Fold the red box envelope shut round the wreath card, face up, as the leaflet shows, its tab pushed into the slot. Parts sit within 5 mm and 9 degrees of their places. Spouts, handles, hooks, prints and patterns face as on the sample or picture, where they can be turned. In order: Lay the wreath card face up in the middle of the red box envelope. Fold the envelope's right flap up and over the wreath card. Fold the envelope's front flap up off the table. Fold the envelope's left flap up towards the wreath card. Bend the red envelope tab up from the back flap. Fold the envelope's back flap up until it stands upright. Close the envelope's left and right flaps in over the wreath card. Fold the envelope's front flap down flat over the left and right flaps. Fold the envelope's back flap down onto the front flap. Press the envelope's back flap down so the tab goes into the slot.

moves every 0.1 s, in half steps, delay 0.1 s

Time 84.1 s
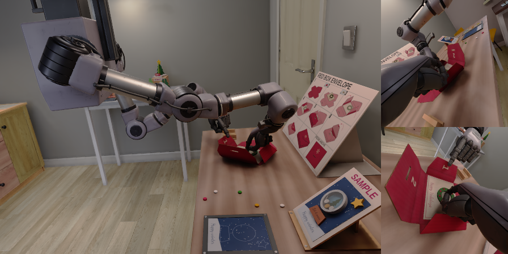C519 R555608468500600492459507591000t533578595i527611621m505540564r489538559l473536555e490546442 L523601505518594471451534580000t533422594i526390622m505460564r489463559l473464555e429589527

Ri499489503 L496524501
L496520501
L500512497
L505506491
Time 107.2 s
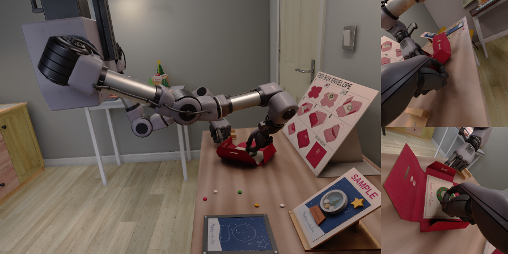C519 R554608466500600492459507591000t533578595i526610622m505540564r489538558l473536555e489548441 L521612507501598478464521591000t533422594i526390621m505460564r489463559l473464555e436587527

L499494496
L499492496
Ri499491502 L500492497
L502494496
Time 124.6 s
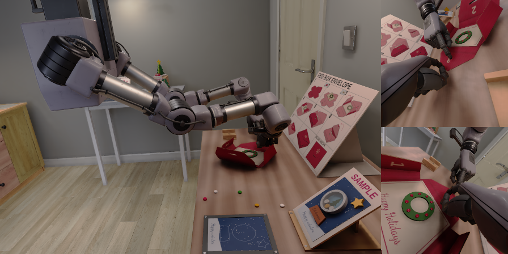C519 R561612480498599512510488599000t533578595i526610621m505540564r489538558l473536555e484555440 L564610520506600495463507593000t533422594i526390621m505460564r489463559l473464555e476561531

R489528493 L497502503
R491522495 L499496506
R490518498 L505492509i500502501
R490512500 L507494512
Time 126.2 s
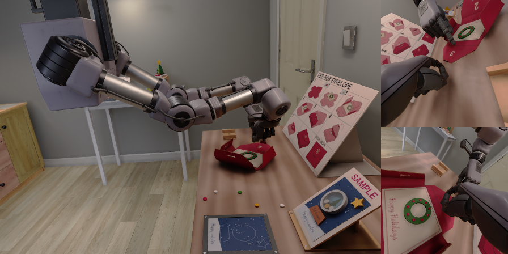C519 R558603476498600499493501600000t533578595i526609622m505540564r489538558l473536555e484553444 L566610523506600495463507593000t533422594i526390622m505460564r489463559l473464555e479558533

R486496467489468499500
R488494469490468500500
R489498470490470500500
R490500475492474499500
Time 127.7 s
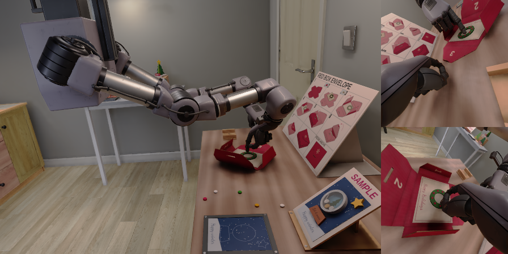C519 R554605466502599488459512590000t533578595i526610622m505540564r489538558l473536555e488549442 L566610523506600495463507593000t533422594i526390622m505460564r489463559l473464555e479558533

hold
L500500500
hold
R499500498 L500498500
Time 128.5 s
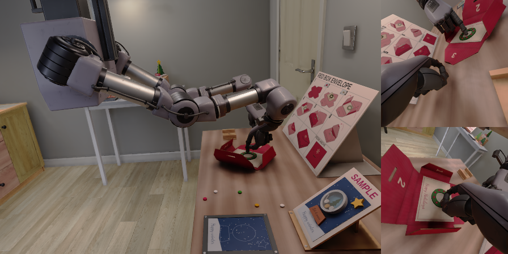C519 R554605463502599488459512590000t533578595i526610622m505540564r489538558l473536555e488550442 L566608521506600495463507593000t533422594i526390622m505460564r489463559l473464555e479558532

R494506477 L469502456
R492510481 L475518469
R491508489 L485526484
R491504492 L495526494
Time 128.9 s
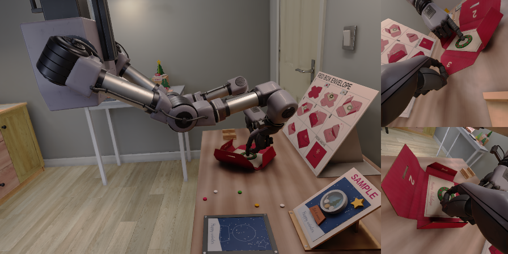C519 R552607459502599488459512590000t533578595i526610622m505540564r489538558l473536555e486553439 L560609513506600495463507593000t533422594i526390622m505460564r489463559l473464555e473565526

R491502492 L499518498
R490502490 L500506500i500499499
R490500490
R491500492 Li500502500
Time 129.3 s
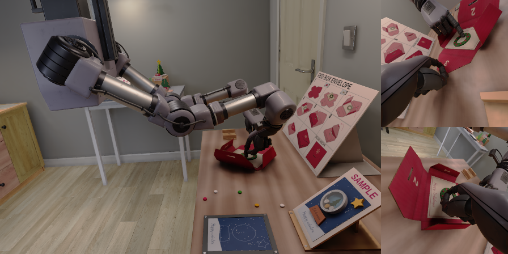C519 R551607457502599488459512590000t533578595i526610622m505540564r489538558l473536555e484556438 L560611513506600494463508593000t533422594i527387620m505460564r489463559l473464555e472565526

R495500494 Li500503501
Li500504502
hold
Li500504502
L498504501i500505502
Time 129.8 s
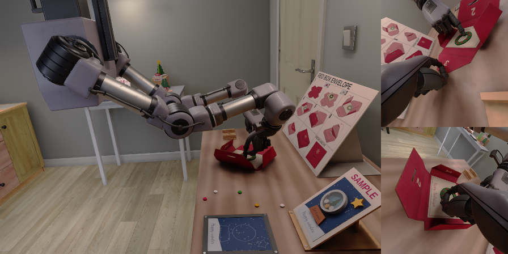C519 R550607456502599488459512590000t533578595i526610622m505540564r489538558l473536555e483557438 L560611513506600494463508593000t533422594i527388621m505460564r489463559l473464555e472565526

R506500511
R512500518
R511502517
R503506507 Li499505501
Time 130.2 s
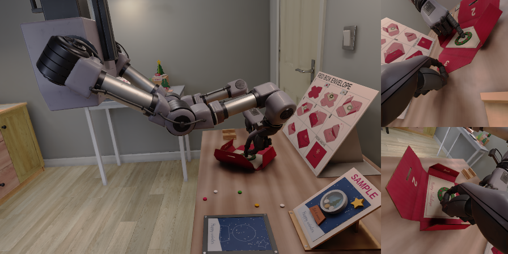C519 R551607459502599488459512590000t533578595i526610622m505540564r489538558l473536555e485555439 L560611513506600494463508593000t533422594i527389621m505460564r489463559l473464555e472565526

R499510498
R501512494
R498518491 Li500505502
R497522493497500500500 Li499506502
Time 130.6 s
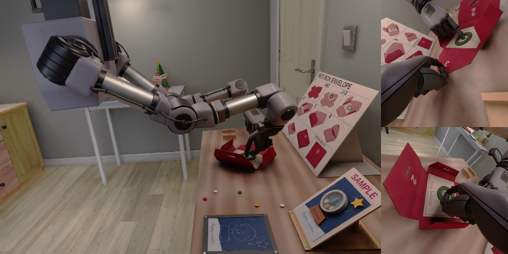C519 R552608458502599489459511590000t533578595i527613620m505540564r489538558l473536555e486554439 L561611512506600494463508593000t533422594i526390621m505460564r489463559l473464555e472565526

R495524491i500495501
R494528492i499493502 Li500505502
R492526499i499492503 L497506505
R491524508i499491504 L497506513
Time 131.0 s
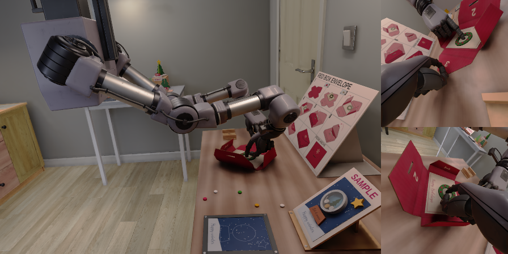C519 R553609457501600491459509591000t533578595i527619617m505540564r489538558l473536554e487553437 L561611512506600494463508593000t533422594i526391621m505460564r489463559l473464555e472565526

R492522519i499490504l500501500 L496506524i500504502
R493522529i499489505 L494506533
R493522536i499487506 L493506542
R493522539i499486506 L494506546i500504501
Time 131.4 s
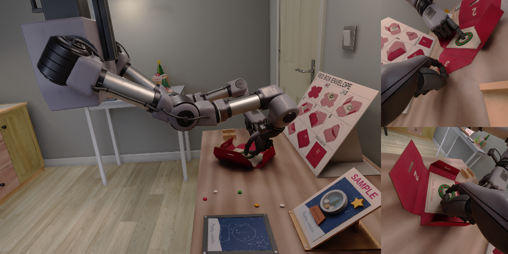C519 R553609462500600491458508591000t533578595i527619617m505540564r489538558l473537554e487552438 L561611517507600494463508593000t533422594i526390622m505460564r489463559l473464555e473565529

R492520538i498485507 L493506545
R494522533i498483507 L493506539
R493522523i498483506 L494504531
R493522516i498483507 L495504522
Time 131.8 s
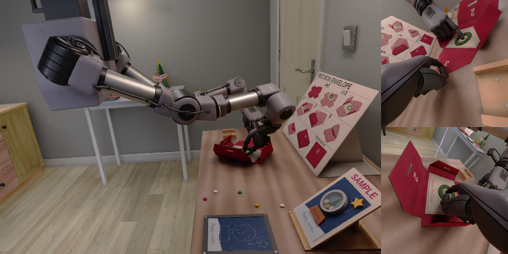C519 R553609469500600492458508591000t533578595i527617618m505540564r489538558l473537554e488548442 L561611525507600494463508593000t533422594i526390621m505460564r489463559l473464555e473565534

Ri498482506 L493498513
Ri498481506 L495490509
Ri498480506 L498480507
R493526498i498479506 L505472509i500499500
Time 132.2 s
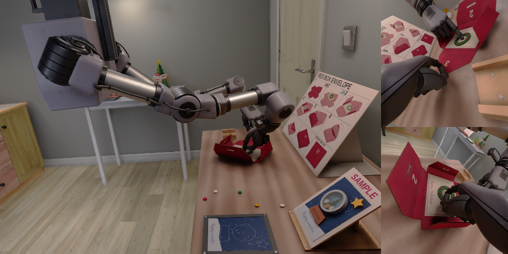C519 R553609471500600492458507590000t533578595i527613620m505540564r489538558l473537554e489547444 L560609527506600495463507593000t533422594i526394623m505460564r489463559l473464555e473564536

R495526497i498479506 L517478525i500497499
Ri498478506 L527492540i500496499
Ri498478506 L522510534
Ri498478506 L510520518
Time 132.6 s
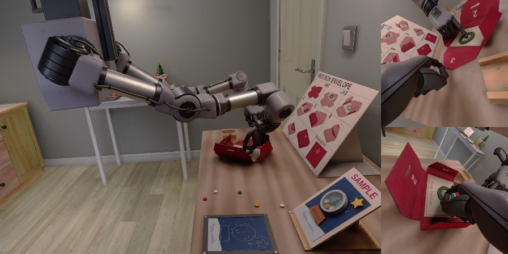C519 R553608472499600492458507590000t533578595i527612620m505540564r489538558l473537554e489546444 L564606533506600495463507593000t533422594i526390622m505460564r489463559l473464555e477559539

Ri498478506 L500520503
hold
Ri498477506
hold
hold
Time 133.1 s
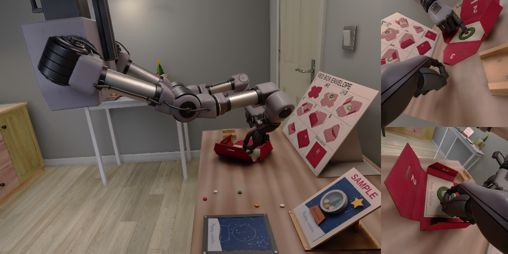C519 R553608472499600493458506590000t533578595i527611621m505540564r489538558l473537554e489546444 L565609534506600495463507593000t533422594i526390621m505460564r489463559l473464555e479556540

hold
hold
L496502498
hold
Ri498477505
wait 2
L497508493
L499514486
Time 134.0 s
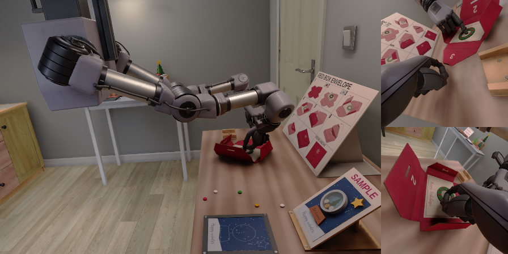C519 R553608472499600493458506590000t533578595i526610621m505540564r489538558l473537554e489546444 L565609534506600495463507593000t533422594i526390621m505460564r489463559l473464555e479557540

Ri498477504 L496514485
L494510489
L490508490
L488504489
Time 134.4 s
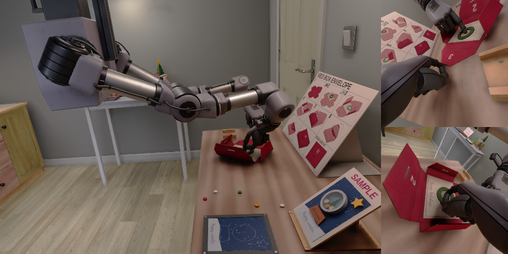C519 R553608472499600493458506590000t533578595i526609621m505540564r489538558l473537554e489546444 L565611531506600495463507593000t533422594i527389621m505460564r489463559l473464555e478558538

Ri498478504 L487504487
L487504487
Ri498478504 L488506489i500499499
L490506490
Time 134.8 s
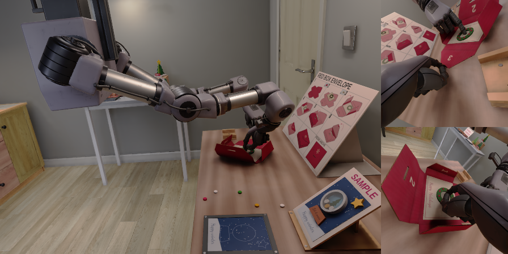C519 R553608472499600493458506590000t533578595i526607622m505540564r489538558l473537554e489546444 L564611530507600495462507592000t533422594i526392622m505460564r489463559l473464555e476560537

L489502493
Ri498480504 L489498493
L491494495
L492492493i500496498
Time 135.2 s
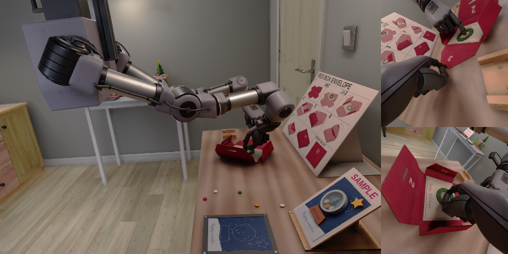C519 R553608472499600493457506590000t533578595i526606622m505540564r489538558l473537554e489546444 L564610530507600495462507592000t533422594i526393622m505460564r489463559l473464555e476561537

Ri498481505 L492488493
Ri498482505 L491484492
L488482492i501494498
Ri499485504 L487478490
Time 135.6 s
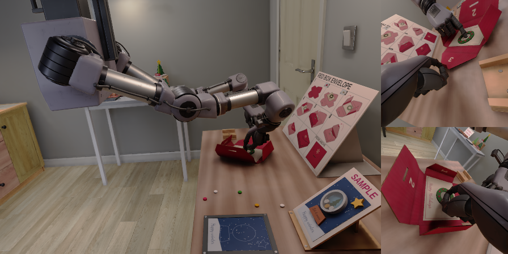C519 R553608472499600493457506590000t533578595i526607622m505540564r489538558l473537554e489546444 L564607529507600495462507592000t533422594i526393621m505460564r489463559l473464555e476561537

L485476484
L482476481498504501500
Ri499485504 L482478478497510500500i501494498
Ri499485504 L485476481496512495500i500500501
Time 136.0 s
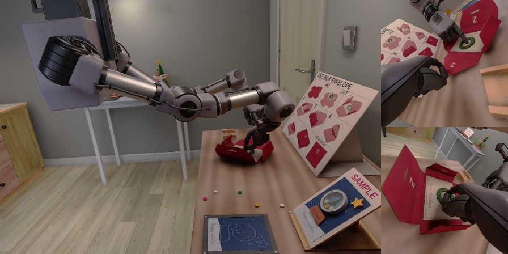C519 R553608471500600493458507590000t533578595i526608622m505540564r489538558l473537554e489546443 L561601526507600494463508593000t533422594i527387620m505460564r489463559l473464555e474563536

Ri499485504 L486478480493514495500i500503501
Ri499486504 L480484475492514493500
L480486472492514493500i500502501
L479492471492514493500
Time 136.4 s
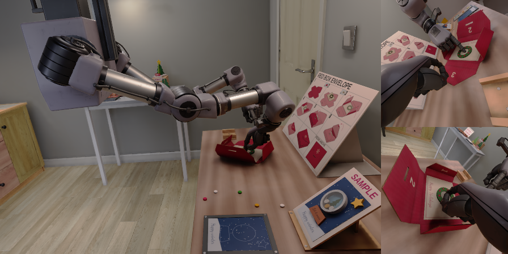C519 R553608471499600492458507590000t533578595i526608622m505540564r489538558l473537554e489546443 L559597522510599490472513595000t533422594i526390621m505460564r489463559l473464555e473564535

Ri498484503 L478498469492514496500
L478504469492514496500
Ri499485503 L479506471495510497500
Ri499488503 L480508475496506498500
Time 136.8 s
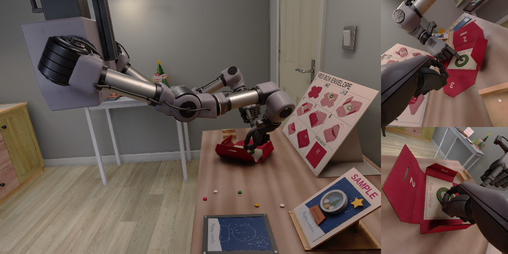C519 R553608471499600493458507590000t533578595i526608622m505540564r489538558l473537554e489546443 L555595515513598483482519597000t533422594i526390622m505460564r489463559l473464555e470567534

L481510480
L484508487
Ri499488503 L488506492500500500500
Ri499489503
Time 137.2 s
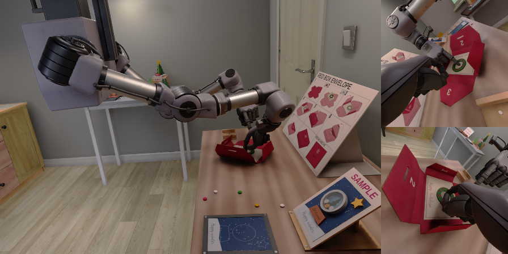C519 R553608471500600492458507590000t533578595i526609622m505540564r489538558l473537554e489546443 L552597511513597481485521597000t533422594i526390622m505460564r489463559l473464555e468570531

hold
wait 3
Ri499489504 L495502504
hold
hold
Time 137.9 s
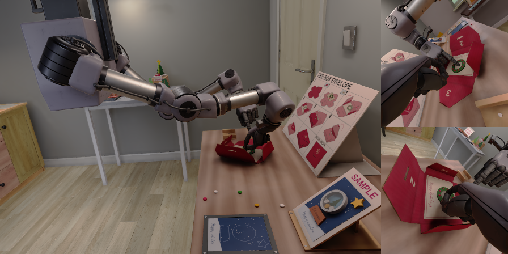C519 R553608471500600492458507590000t533578595i526610622m505540564r489538558l473537554e489546443 L552597511514597481485521597000t533422594i526390622m505460564r489463559l473464555e467570531

Ri499489503
hold
L497502503
L503506513501496502500
L512510524504492505500
L525516544509486508500
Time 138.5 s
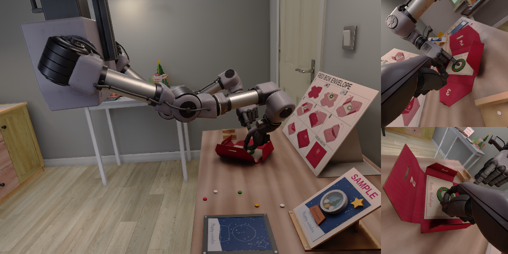C519 R553608471500600492458507590000t533578595i526610621m505540564r489538558l473537554e489546443 L553598512513597482483520597000t533422594i526390622m505460564r489463559l473464555e468569532

L536520561513480510500
L544526573514476511500
L544530573513476510500
Ri499490503 L534538558508484507500
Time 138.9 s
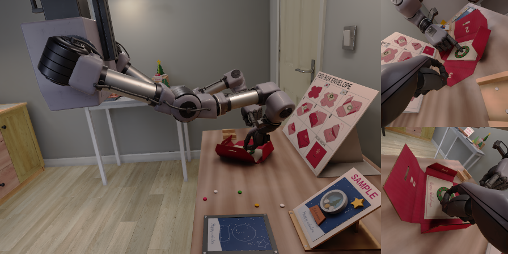C519 R553608471500600492458507590000t533578595i526610621m505540564r489538558l473537554e489546443 L560601523508599491470512595000t533422594i526390622m505460564r489463559l473464555e474564536

L521544535
L506542513
L496530501502498499500
L492520496
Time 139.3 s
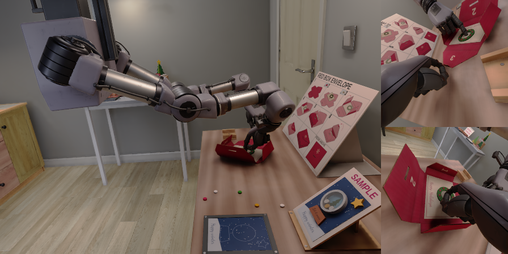C519 R553608471500600492458507590000t533578595i526610621m505540564r489538558l473537554e489546443 L566609532506600494464508593000t533422594i526390622m505460564r489463559l473464555e479556539

L491510495
L489506493
L487506490i500500499
L487504490
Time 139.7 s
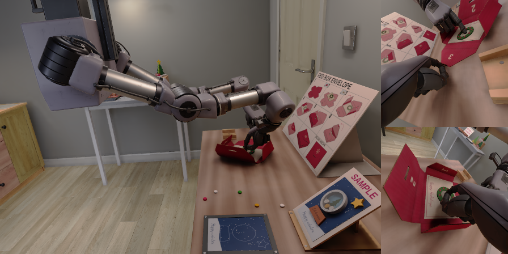C519 R553608471500600492458507590000t533578595i526610621m505540564r489538558l473537554e489546443 L565611531507600494463508593000t533422594i527389621m505460564r489463559l473464555e478558538

Ri499489504 L488504492i500501500
L487506493
L488506494i500501500
Li500499500
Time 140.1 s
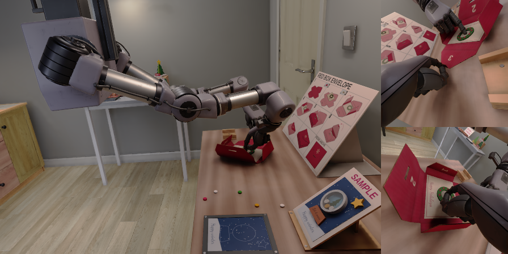C519 R553608471500600492458507590000t533578595i526611621m505540564r489538558l473537554e489546443 L564611530507600495462508592000t533422594i526391621m505460564r489463559l473464555e476560538

Li500499500
Li500498500
hold
L491508495
Ri499489503 Li500497499
L491508492
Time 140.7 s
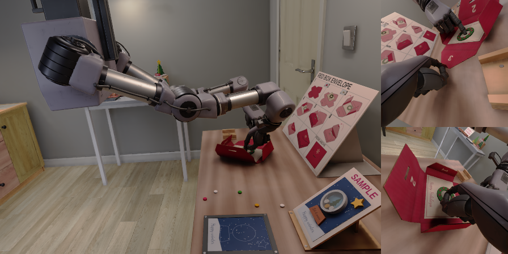C519 R553608471500600492458507590000t533578595i526610622m505540564r489538558l473537554e489546443 L564611530507600494462508592000t533422594i526391622m505460564r489463559l473464555e476560538

L491506492
L491504492i500496499
L489502493
L489500493i501495498
L489498493
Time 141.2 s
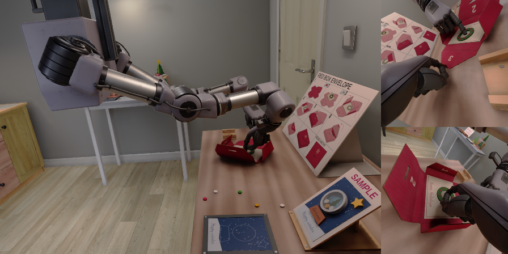C519 R553608471500600492458507590000t533578595i526610621m505540564r489538558l473537554e489546443 L564611530507600495462508592000t533422594i526392623m505460564r489463559l473464555e476560538

L491494492
L491492492i501494497
L489492493
L488492492i501493497
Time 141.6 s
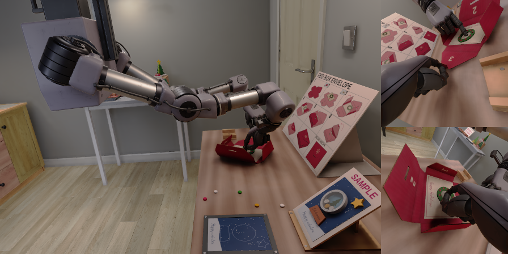C519 R553608471500600492458507590000t533578595i526610621m505540564r489538558l473537554e489546443 L564608529507600495462507592000t533422594i526392622m505460564r489463559l473464555e476561537

hold
hold
hold
L491500492i501493497
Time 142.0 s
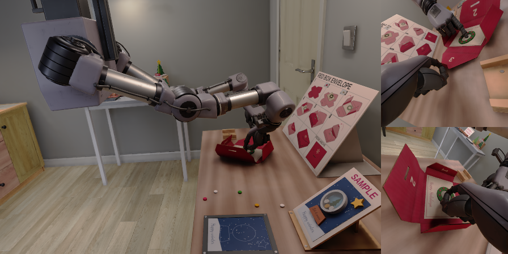C519 R553608471500600492458507590000t533578595i526610621m505540564r489538558l473537554e489546443 L564607529507600495461507592000t533422594i526392622m505460564r489463559l473464555e476561537

L490494490
L487488490
L486486489
L483482485i501492497
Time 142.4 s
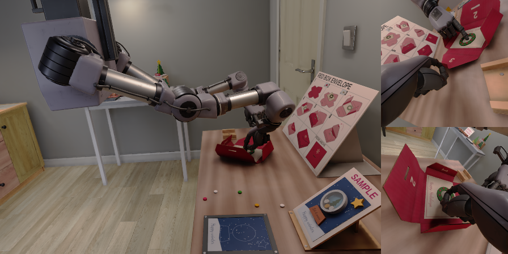C519 R553608471500600492458507590000t533578595i526610621m505540564r489538558l473537554e489546443 L564604529507600495462507592000t533422594i526391621m505460564r489463559l473464555e476561537

L482478481
L480478478497510500500i501494498
L480482475495514497500i501494498
L480484472493516495500i501494498
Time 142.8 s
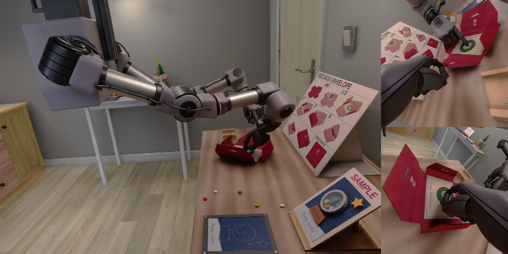C519 R553608471500600492458507590000t533578595i526610621m505540564r489538558l473537554e489546443 L561598526509599493465510593000t533422594i527389621m505460564r489463559l473464555e474563536

L478486469493518495500
L475492466493518495500
L475496466493516495500i500499500
Ri499489504 L475502466493514495500i500501500
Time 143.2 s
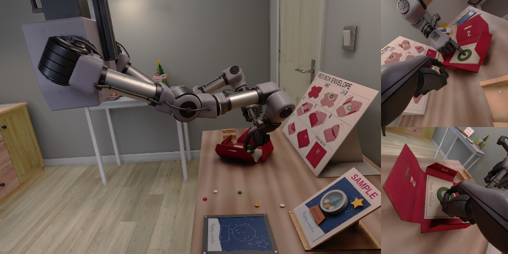C519 R553608471500600492458507590000t533578595i526610621m505540564r489538558l473537554e489546443 L558595520512598487476516596000t533422594i527384619m505460564r489463559l473464555e473565536

L475506466493514495500i500503501
L476508468495512497500i500504501
L479510474
L482510481500504500500
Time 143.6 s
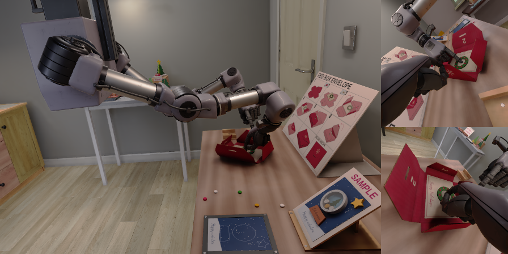C519 R553608471500600492458507590000t533578595i527611621m505540564r489538558l473537554e489546443 L555596513514597481484521597000t533422594i527385619m505460564r489463559l473464555e470567533

L483510485500502500500i500503502
hold
L492504499i500505502
L496502501
